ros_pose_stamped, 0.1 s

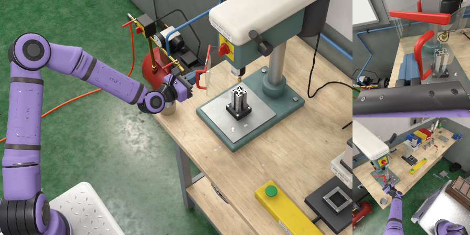R 351 -772 1125, 4 -99 -10, -100 -5 1, 0. Camera -591 -168 2462, 51 -28 -81, -57 -82 -9
pose: {position: {x: 0.3512, y: -0.7715, z: 1.1247}, orientation: {x: 0.538, y: -0.508, z: 0.483, w: 0.468}}
gripper: {position: 0.0000}

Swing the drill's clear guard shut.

pose: {position: {x: 0.3048, y: -0.7766, z: 1.1244}, orientation: {x: 0.552, y: -0.494, z: 0.495, w: 0.455}}
gripper: {position: 0.0005}
